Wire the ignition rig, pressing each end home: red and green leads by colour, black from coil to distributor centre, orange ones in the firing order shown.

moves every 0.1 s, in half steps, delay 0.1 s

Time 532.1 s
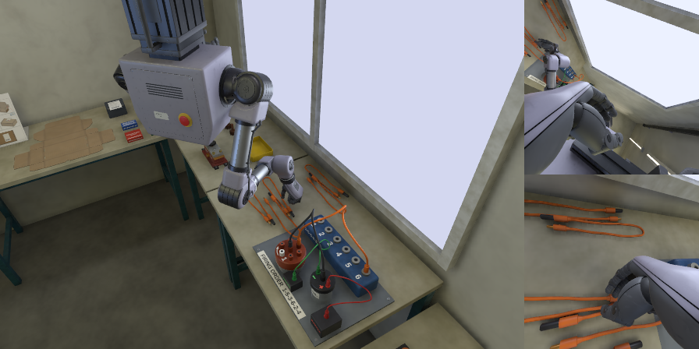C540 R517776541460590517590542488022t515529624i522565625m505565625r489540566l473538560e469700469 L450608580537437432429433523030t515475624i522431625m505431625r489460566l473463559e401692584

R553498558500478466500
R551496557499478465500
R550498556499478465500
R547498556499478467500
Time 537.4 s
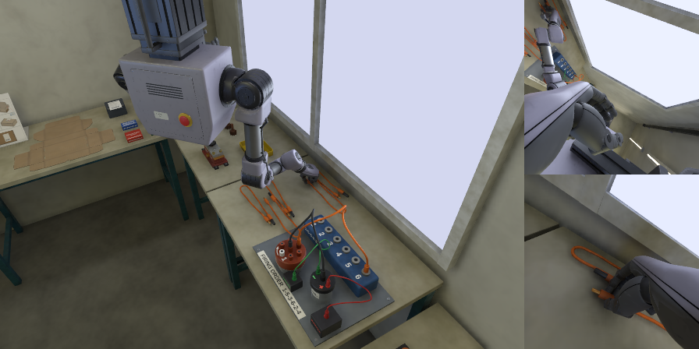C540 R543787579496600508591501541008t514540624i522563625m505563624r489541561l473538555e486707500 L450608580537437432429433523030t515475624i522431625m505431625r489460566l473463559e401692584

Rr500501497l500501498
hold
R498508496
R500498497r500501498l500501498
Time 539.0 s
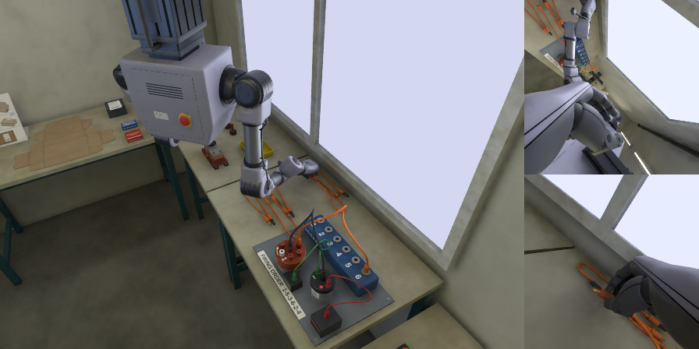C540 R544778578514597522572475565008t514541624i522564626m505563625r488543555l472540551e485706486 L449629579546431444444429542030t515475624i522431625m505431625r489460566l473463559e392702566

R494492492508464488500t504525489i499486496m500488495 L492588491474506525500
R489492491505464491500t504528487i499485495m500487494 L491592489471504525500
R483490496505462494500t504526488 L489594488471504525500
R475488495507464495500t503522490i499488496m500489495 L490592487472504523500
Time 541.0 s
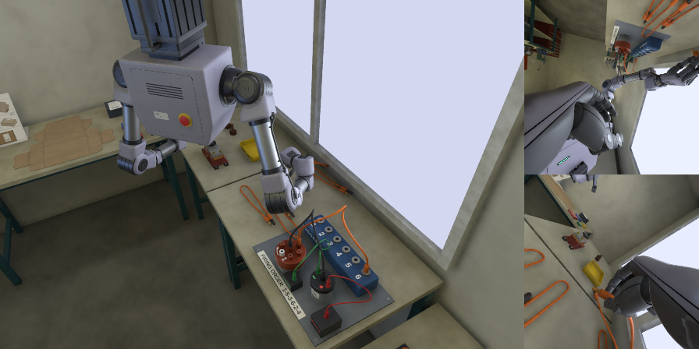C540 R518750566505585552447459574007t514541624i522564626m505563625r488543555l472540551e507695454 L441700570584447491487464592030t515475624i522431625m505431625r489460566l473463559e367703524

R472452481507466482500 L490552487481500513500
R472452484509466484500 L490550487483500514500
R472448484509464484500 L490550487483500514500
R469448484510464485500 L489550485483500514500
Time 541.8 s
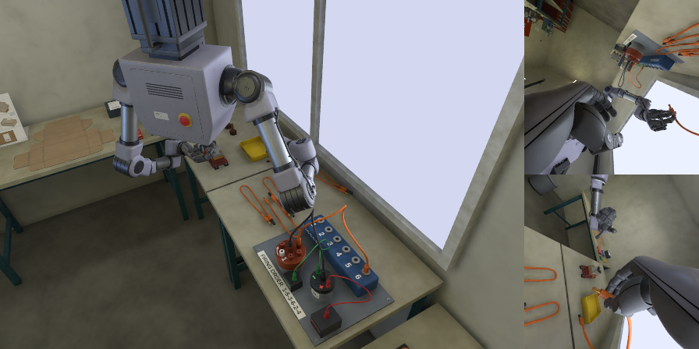C540 R504728559495577564410469531007t514541624i522564626m505563625r488543555l472540551e519686447 L437722564593463504491488599030t515475624i522431625m505431625r489460566l473463559e365702520

R468446485516464490500 L492548482480500514500
R466448484516466490500 L490546481481500513500
R468446485516466490500 L490544481481500513500
R469448484516466493500 L493540481481500513500
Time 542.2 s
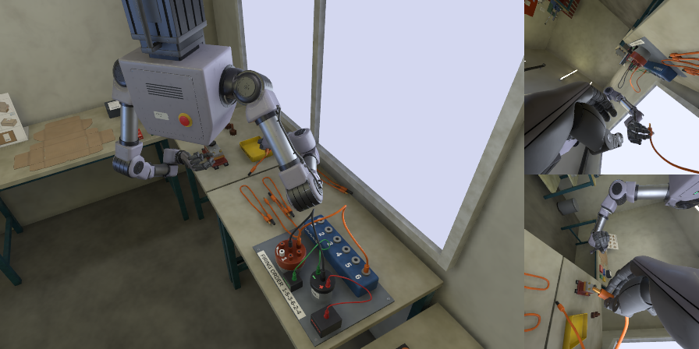C540 R497717556485570570403475504007t514541624i522564626m505563625r488543555l472540551e525683447 L435732560596472509491501600030t515475624i522431625m505431625r489460566l473463559e365702519

R471448485516464493500 L496536483481500513500
R469448484519464493500 L496532486482500511500
R470448482519466493500 L498526490482500511500
R470450482519468493500 L498520493484498510500
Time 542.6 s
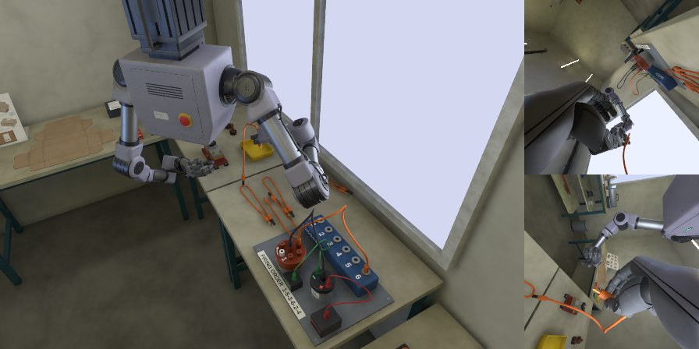C540 R490706553471562572404481477007t514541624i522564626m505563625r488543555l472540551e529682448 L434740557597481512490513599030t515475624i522431625m505431625r489460566l473463559e365702518

R473454485518470494500 L501516496485498508500
R476458485520474496500 L501510498488498505500
R479460485518476497500 L503506500489498504500
R480466486515478497500 L503504500489498504500
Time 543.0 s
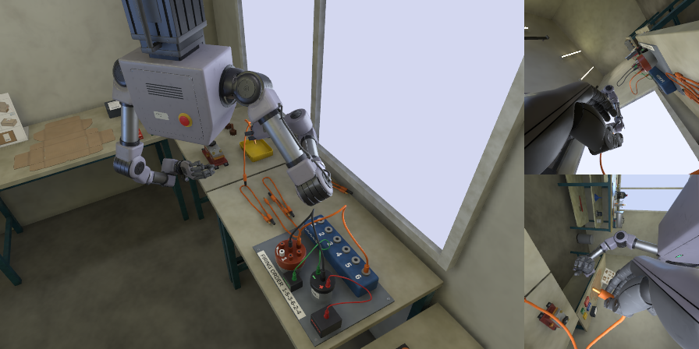C540 R485696549459554573410490457007t514541624i522564626m505563625r488543555l472540551e532681451 L434743556598487515488523597030t515475624i522431625m505431625r489460566l473463559e366702518

R482468490514480496500 L503504500490498505500
R487474491513484498500 L502502501492498503500
R489478491511486496500 L503500500
R491482492510488498500 L503500500496500502500
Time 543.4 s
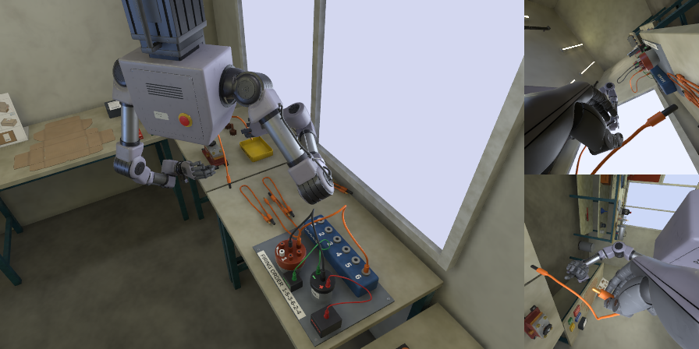C540 R481690547450549572417497445007t514541624i522564626m505563625r488543555l472540551e533682453 L434744557598491517486529595030t515475624i522431625m505431625r489460566l473463559e366702517

R491486495508492499500 L502500501496500502500
R495492496504496501500
hold
hold
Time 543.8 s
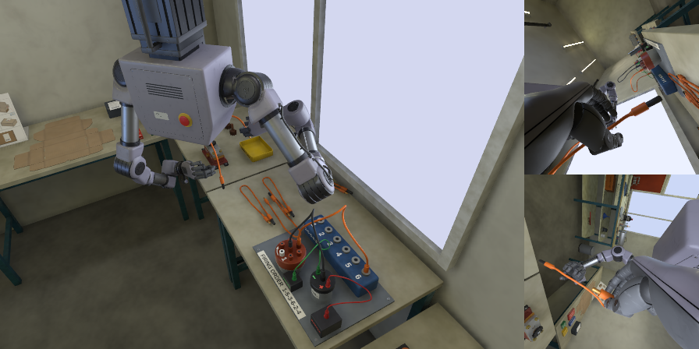C540 R480687546447546572420500441007t514541624i522564625m505563625r488543555l472540551e534682454 L435744557598492517486531594030t515475624i522431625m505431625r489460566l473463559e366702517

hold
hold
hold
hold
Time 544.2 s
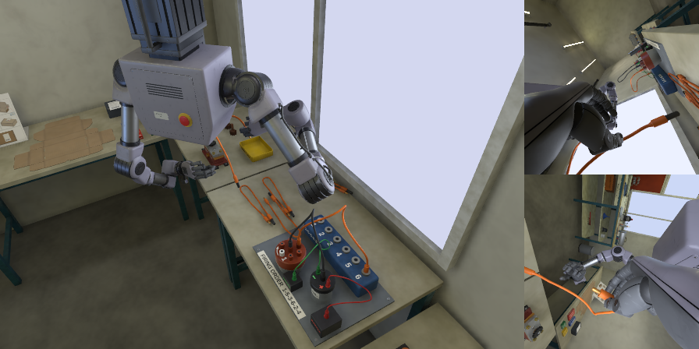C540 R480687546447546571420500441007t514541624i522564625m505563625r488543555l472540551e534682454 L435744557598492517486531594030t515475624i522431625m505431625r489460566l473463559e366702517

hold
hold
hold
hold
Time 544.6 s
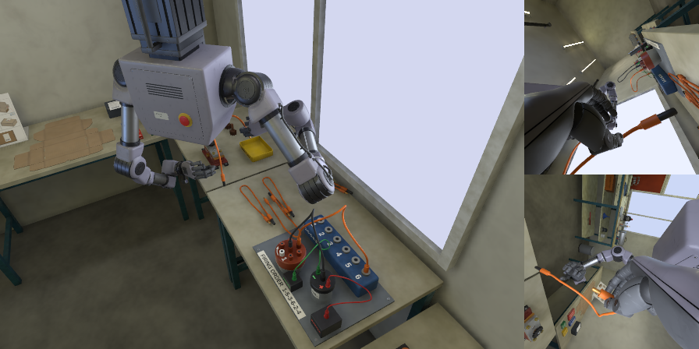C540 R480687546447546571420500441007t514541624i522564625m505563625r488543555l472540551e534682454 L435744557598492517486531594030t515475624i522431625m505431625r489460566l473463559e366702517

hold
hold
hold
hold
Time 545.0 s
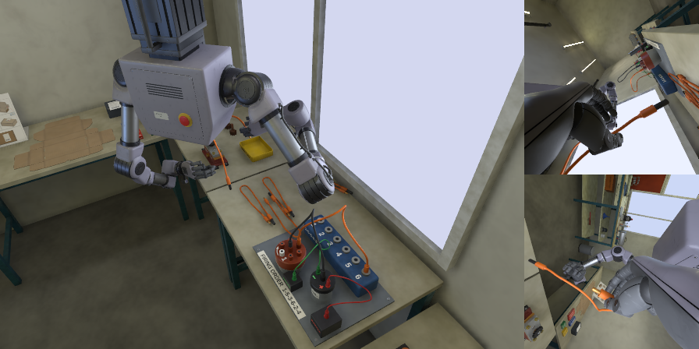C540 R480687546447546571420500441007t514541624i522564625m505563625r488543555l472540551e534682454 L435744557598492517486531594030t515475624i522431625m505431625r489460566l473463559e366702517

hold
hold
hold
hold
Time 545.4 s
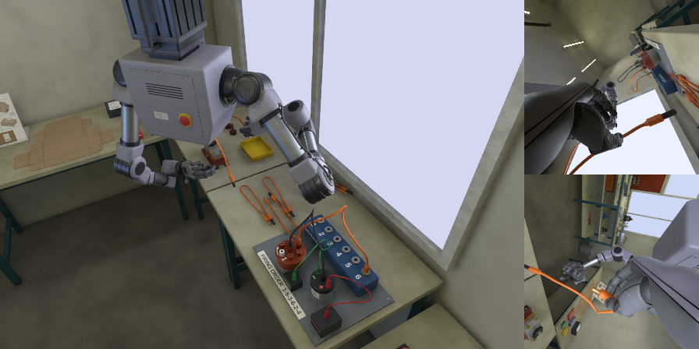C540 R480687546447546571420500441007t514541624i522564625m505563625r488543555l472540551e534682454 L435744557598492517486531594030t515475624i522431625m505431625r489460566l473463559e366702517

hold
hold
hold
hold
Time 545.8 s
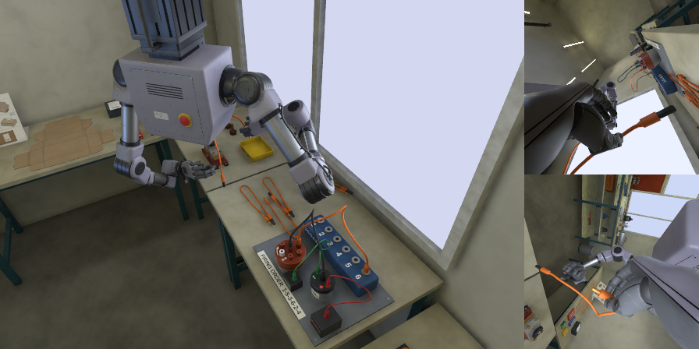C540 R480687546447546571420500441007t514541624i522564625m505563625r488543555l472540551e534682454 L435744557598492517486531594030t515475624i522431625m505431625r489460566l473463559e366702517

hold
hold
hold
hold
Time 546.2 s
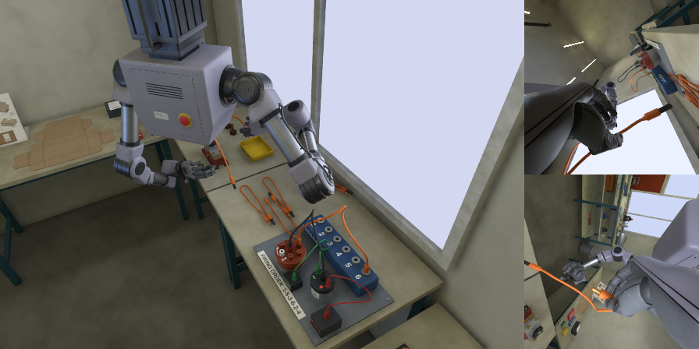C540 R480687546447546571420500441007t514541624i522564625m505563625r488543555l472540551e534682454 L435744557598492517486531594030t515475624i522431625m505431625r489460566l473463559e366702517

hold
hold
hold
hold
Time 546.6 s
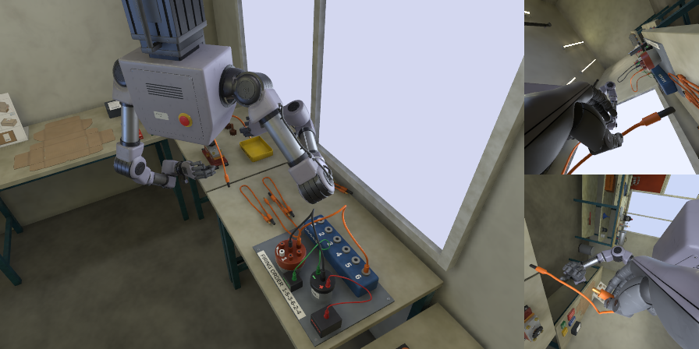C540 R480687546447546571420500441007t514541624i522564625m505563625r488543555l472540551e534682454 L435744557598492517486531594030t515475624i522431625m505431625r489460566l473463559e366702517

hold
hold
hold
hold
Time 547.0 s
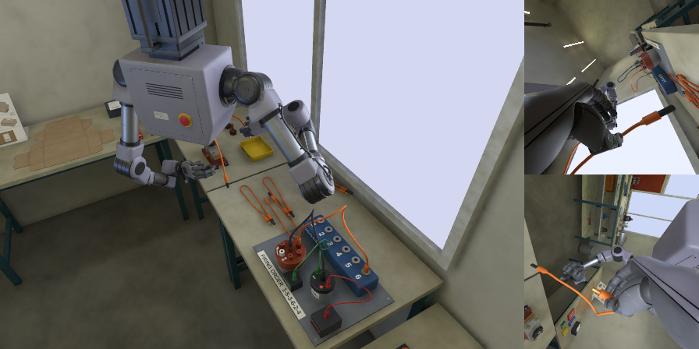C540 R480687546447546571420500441007t514541624i522564625m505563625r488543555l472540551e534682454 L435744557598492517486531594030t515475624i522431625m505431625r489460566l473463559e366702517

hold
hold
hold
hold
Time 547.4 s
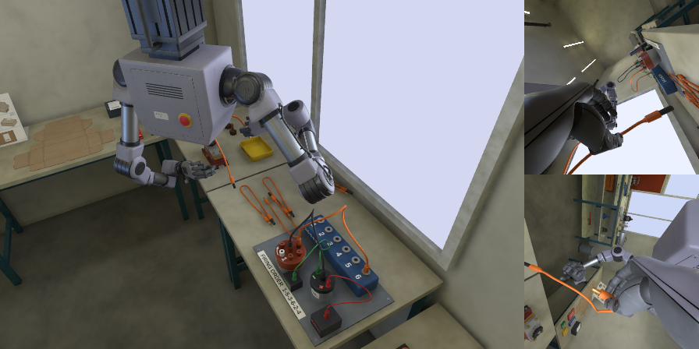C540 R480687546447546571420500441007t514541624i522564625m505563625r488543555l472540551e534682454 L435744557598492517486531594030t515475624i522431625m505431625r489460566l473463559e366702517

hold
hold
hold
hold
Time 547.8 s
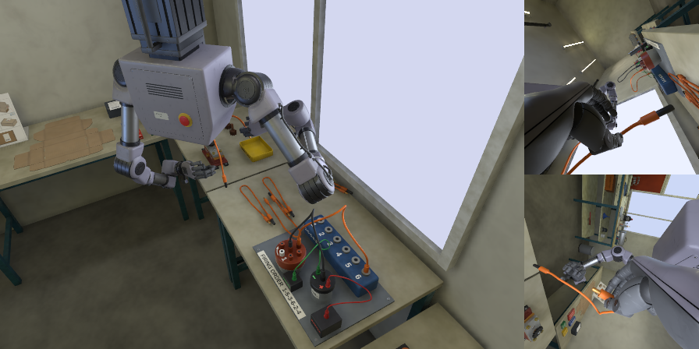C540 R480687546447546571420500441007t514541624i522564625m505563625r488543555l472540551e534682454 L435744557598492517486531594030t515475624i522431625m505431625r489460566l473463559e366702517

hold
hold
hold
hold
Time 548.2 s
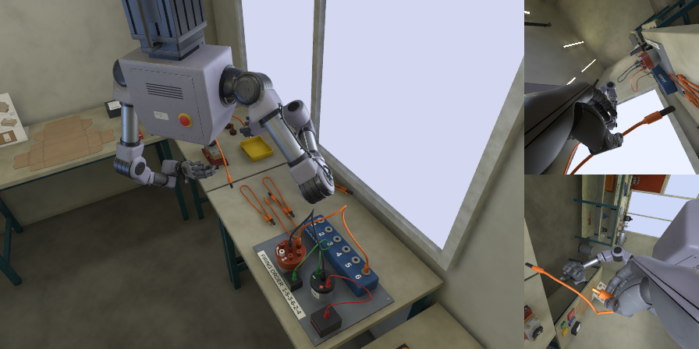C540 R480687546447546571420500441007t514541624i522564625m505563625r488543555l472540551e534682454 L435744557598492517486531594030t515475624i522431625m505431625r489460566l473463559e366702517

hold
hold
hold
hold
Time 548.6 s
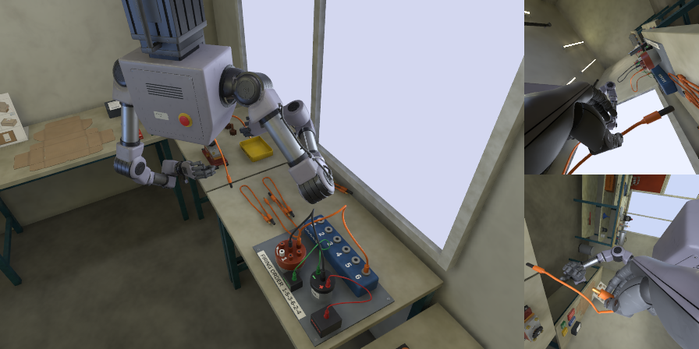C540 R480687546447546571420500441007t514541624i522564625m505563625r488543555l472540551e534682454 L435744557598492517486531594030t515475624i522431625m505431625r489460566l473463559e366702517

hold
hold
hold
hold
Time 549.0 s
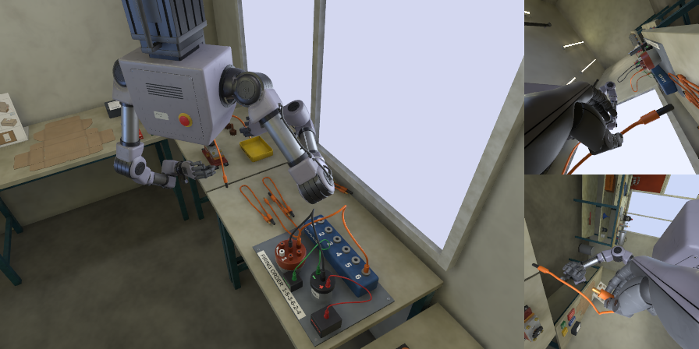C540 R480687546447546571420500441007t514541624i522564625m505563625r488543555l472540551e534682454 L435744557598492517486531594030t515475624i522431625m505431625r489460566l473463559e366702517

hold
hold
hold
hold
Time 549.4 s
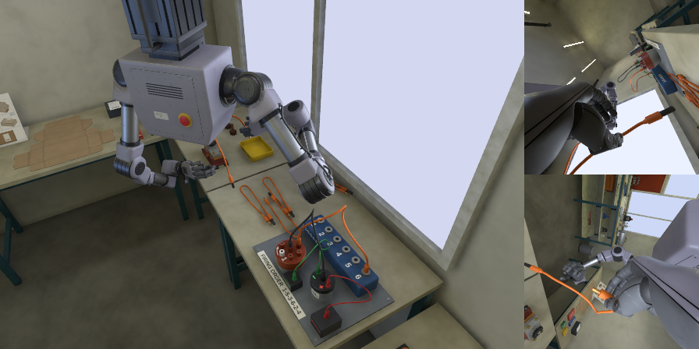C540 R480687546447546571420500441007t514541624i522564625m505563625r488543555l472540551e534682454 L435744557598492517486531594030t515475624i522431625m505431625r489460566l473463559e366702517

hold
hold
hold
hold
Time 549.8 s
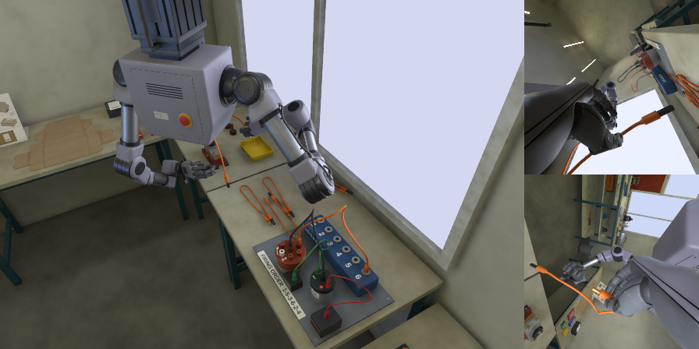C540 R480687546447546571420500441007t514541624i522564625m505563625r488543555l472540551e534682454 L435744557598492517486531594030t515475624i522431625m505431625r489460566l473463559e366702517

hold
hold
hold
hold
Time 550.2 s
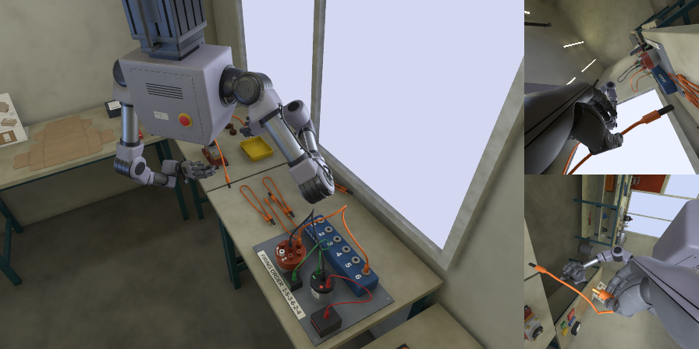C540 R480687546447546571420500441007t514541624i522564625m505563625r488543555l472540551e534682454 L435744557598492517486531594030t515475624i522431625m505431625r489460566l473463559e366702517

hold
hold
hold
hold
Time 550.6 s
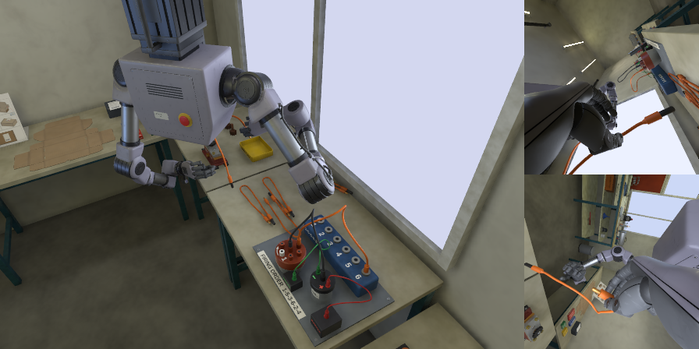C540 R480687546447546571420500441007t514541624i522564625m505563625r488543555l472540551e534682454 L435744557598492517486531594030t515475624i522431625m505431625r489460566l473463559e366702517

hold
hold
hold
hold
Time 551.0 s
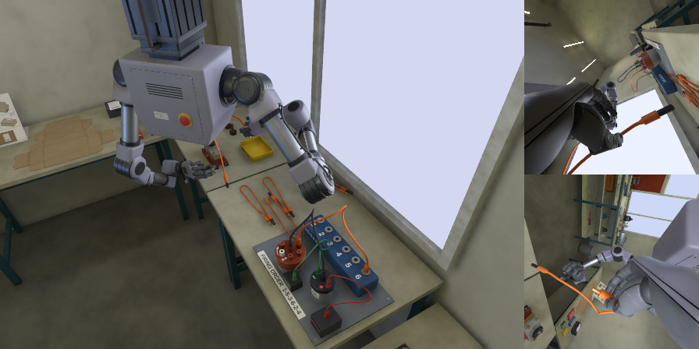C540 R480687546447546571420500441007t514541624i522564625m505563625r488543555l472540551e534682454 L435744557598492517486531594030t515475624i522431625m505431625r489460566l473463559e366702517

hold
hold
hold
hold
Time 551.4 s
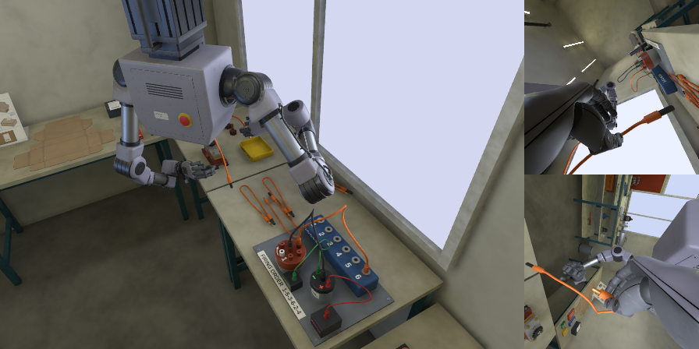C540 R480687546447546571420500441007t514541624i522564625m505563625r488543555l472540551e534682454 L435744557598492517486531594030t515475624i522431625m505431625r489460566l473463559e366702517

hold
hold
hold
hold
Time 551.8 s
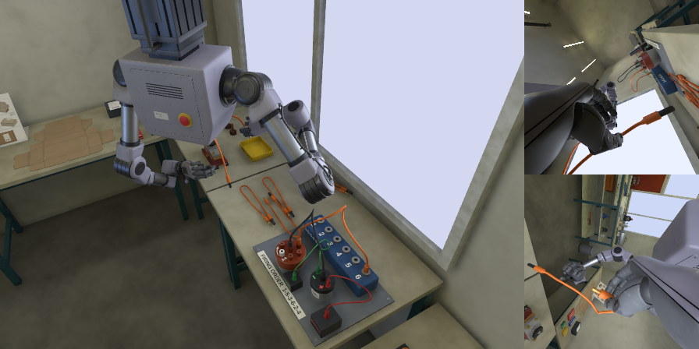C540 R480687546447546571420500441007t514541624i522564625m505563625r488543555l472540551e534682454 L435744557598492517486531594030t515475624i522431625m505431625r489460566l473463559e366702517

hold
hold
hold
hold
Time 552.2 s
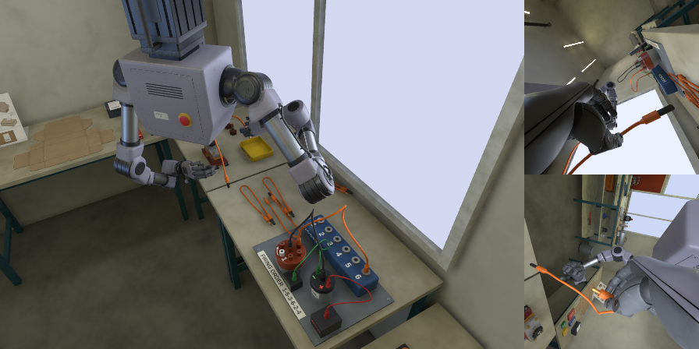C540 R480687546447546571420500441007t514541624i522564625m505563625r488543555l472540551e534682454 L435744557598492517486531594030t515475624i522431625m505431625r489460566l473463559e366702517

hold
hold
hold
hold
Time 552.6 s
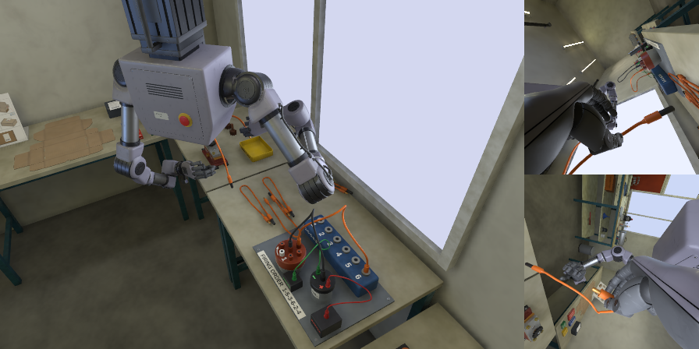C540 R480687546447546571420500441007t514541624i522564625m505563625r488543555l472540551e534682454 L435744557598492517486531594030t515475624i522431625m505431625r489460566l473463559e366702517

hold
hold
hold
hold
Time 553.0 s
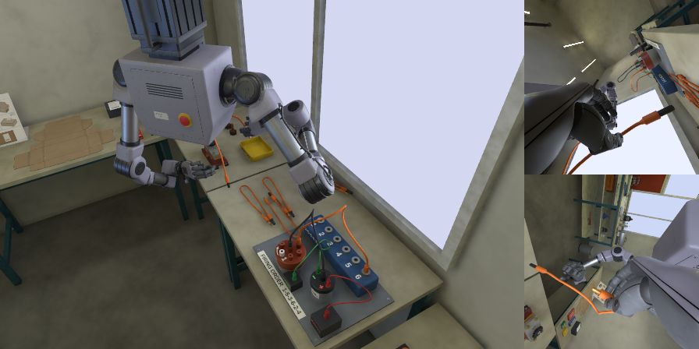C540 R480687546447546571420500441007t514541624i522564625m505563625r488543555l472540551e534682454 L435744557598492517486531594030t515475624i522431625m505431625r489460566l473463559e366702517

hold
hold
hold
hold
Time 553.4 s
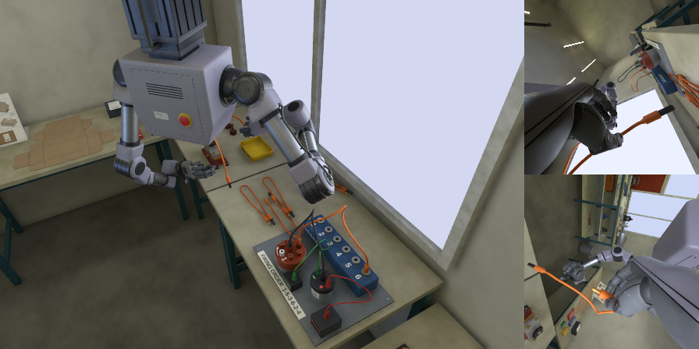C540 R480687546447546571420500441007t514541624i522564625m505563625r488543555l472540551e534682454 L435744557598492517486531594030t515475624i522431625m505431625r489460566l473463559e366702517

hold
hold
hold
hold
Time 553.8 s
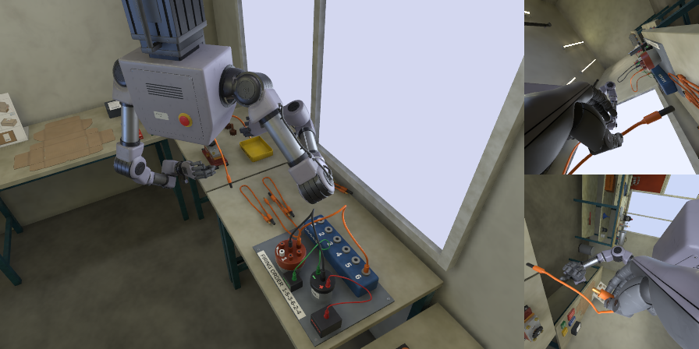C540 R480687546447546571420500441007t514541624i522564625m505563625r488543555l472540551e534682454 L435744557598492517486531594030t515475624i522431625m505431625r489460566l473463559e366702517

hold
hold
hold
hold
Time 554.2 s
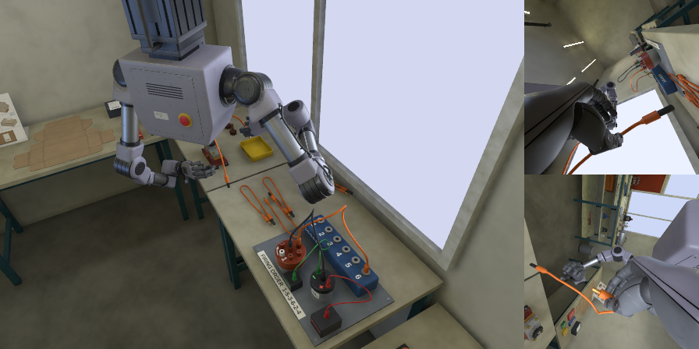C540 R480687546447546571420500441007t514541624i522564625m505563625r488543555l472540551e534682454 L435744557598492517486531594030t515475624i522431625m505431625r489460566l473463559e366702517

hold
hold
hold
hold
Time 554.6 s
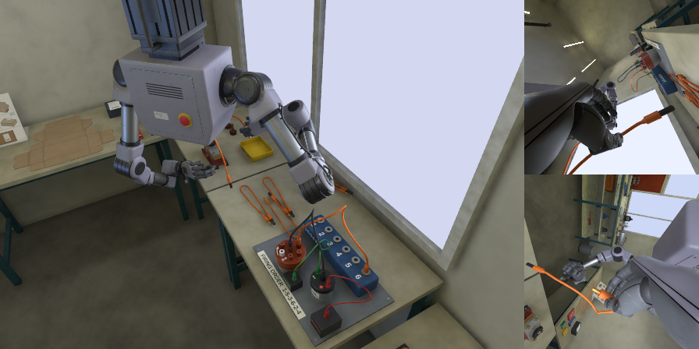C540 R480687546447546571420500441007t514541624i522564625m505563625r488543555l472540551e534682454 L435744557598492517486531594030t515475624i522431625m505431625r489460566l473463559e366702517

hold
hold
hold
hold
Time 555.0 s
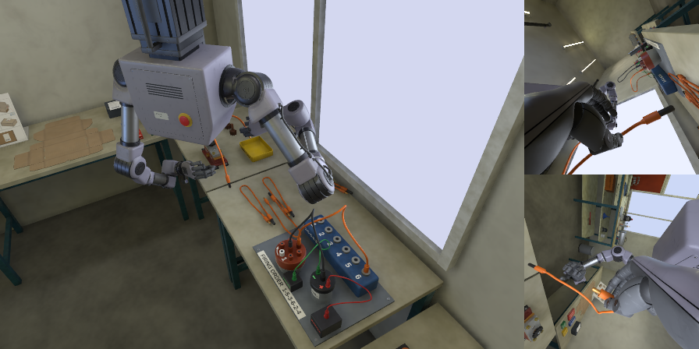C540 R480687546447546571420500441007t514541624i522564625m505563625r488543555l472540551e534682454 L435744557598492517486531594030t515475624i522431625m505431625r489460566l473463559e366702517

hold
hold
hold
hold
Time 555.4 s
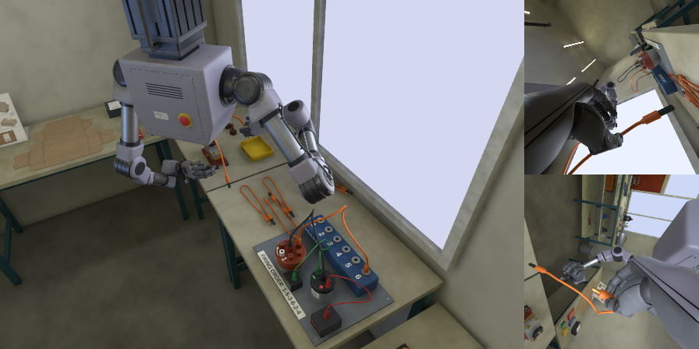C540 R480687546447546571420500441007t514541624i522564625m505563625r488543555l472540551e534682454 L435744557598492517486531594030t515475624i522431625m505431625r489460566l473463559e366702517

hold
hold
hold
hold
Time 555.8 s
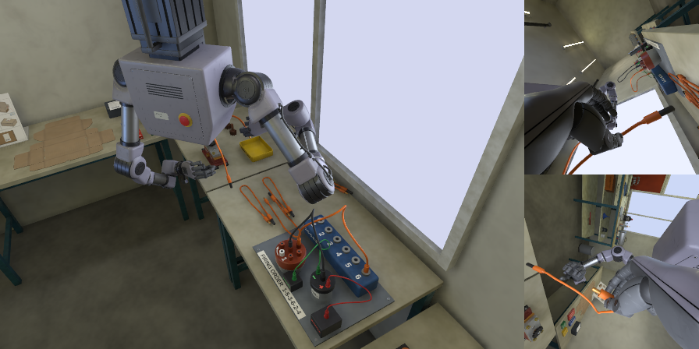C540 R480687546447546571420500441007t514541624i522564625m505563625r488543555l472540551e534682454 L435744557598492517486531594030t515475624i522431625m505431625r489460566l473463559e366702517

hold
hold
hold
hold
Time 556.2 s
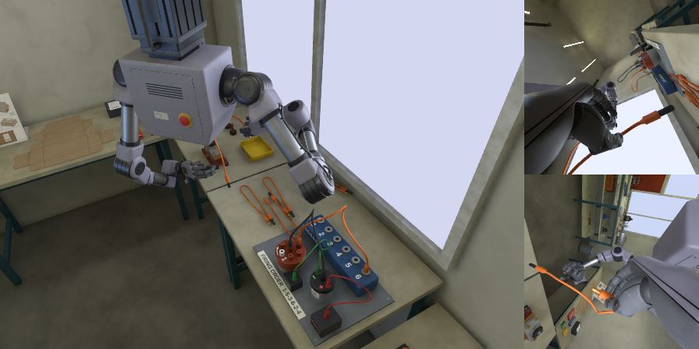C540 R480687546447546571420500441007t514541624i522564625m505563625r488543555l472540551e534682454 L435744557598492517486531594030t515475624i522431625m505431625r489460566l473463559e366702517

hold
hold
hold
hold
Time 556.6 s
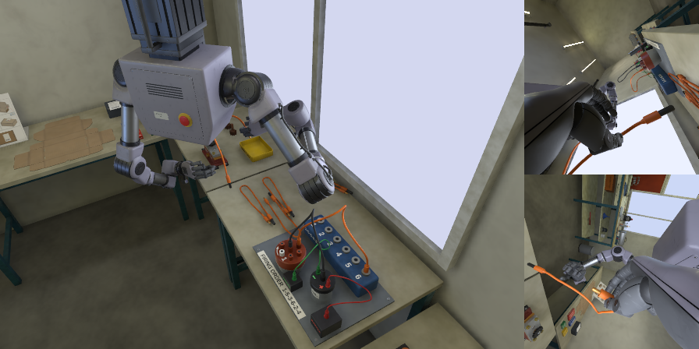C540 R480687546447546571420500441007t514541624i522564625m505563625r488543555l472540551e534682454 L435744557598492517486531594030t515475624i522431625m505431625r489460566l473463559e366702517

hold
hold
hold
hold
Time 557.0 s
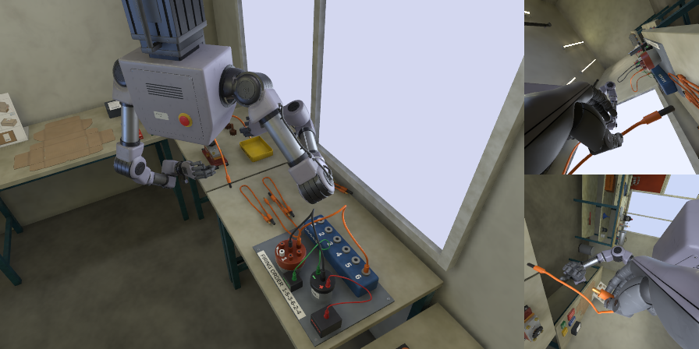C540 R480687546447546571420500441007t514541624i522564625m505563625r488543555l472540551e534682454 L435744557598492517486531594030t515475624i522431625m505431625r489460566l473463559e366702517

hold
hold
hold
hold
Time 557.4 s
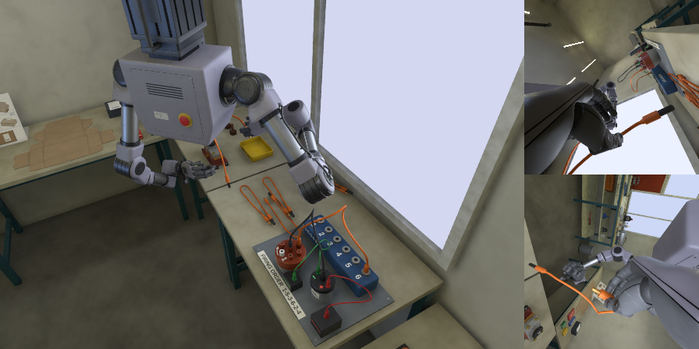C540 R480687546447546571420500441007t514541624i522564625m505563625r488543555l472540551e534682454 L435744557598492517486531594030t515475624i522431625m505431625r489460566l473463559e366702517

hold
hold
hold
hold
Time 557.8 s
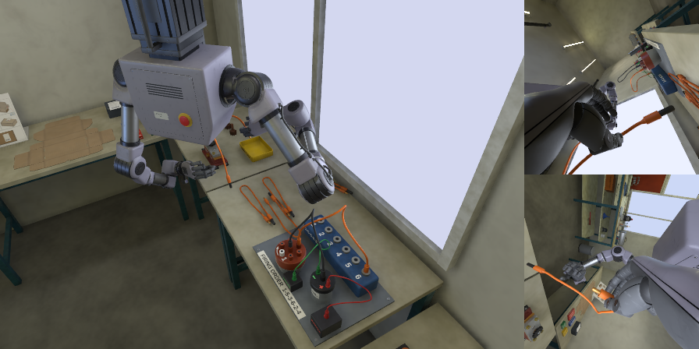C540 R480687546447546571420500441007t514541624i522564625m505563625r488543555l472540551e534682454 L435744557598492517486531594030t515475624i522431625m505431625r489460566l473463559e366702517

hold
hold
hold
hold
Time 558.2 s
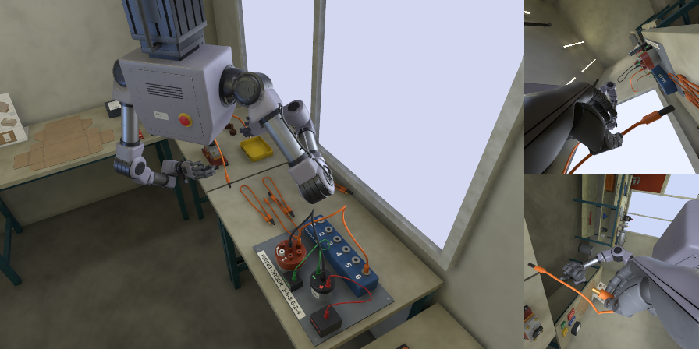C540 R480687546447546571420500441007t514541624i522564625m505563625r488543555l472540551e534682454 L435744557598492517486531594030t515475624i522431625m505431625r489460566l473463559e366702517

hold
hold
hold
hold
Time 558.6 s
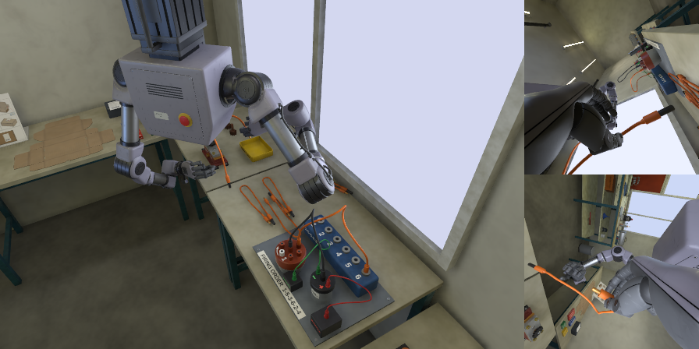C540 R480687546447546571420500441007t514541624i522564625m505563625r488543555l472540551e534682454 L435744557598492517486531594030t515475624i522431625m505431625r489460566l473463559e366702517

hold
hold
hold
hold
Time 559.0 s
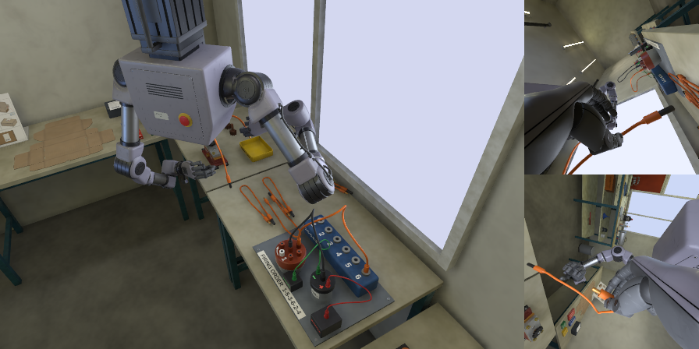C540 R480687546447546571420500441007t514541624i522564625m505563625r488543555l472540551e534682454 L435744557598492517486531594030t515475624i522431625m505431625r489460566l473463559e366702517

hold
hold
hold
hold
hold
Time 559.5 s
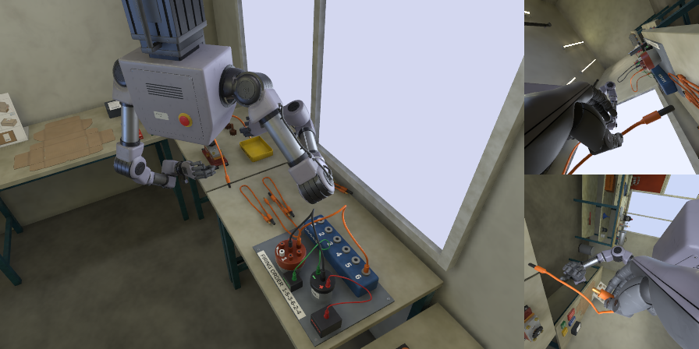C540 R480687546447546571420500441007t514541624i522564625m505563625r488543555l472540551e534682454 L435744557598492517486531594030t515475624i522431625m505431625r489460566l473463559e366702517

hold
hold
hold
hold
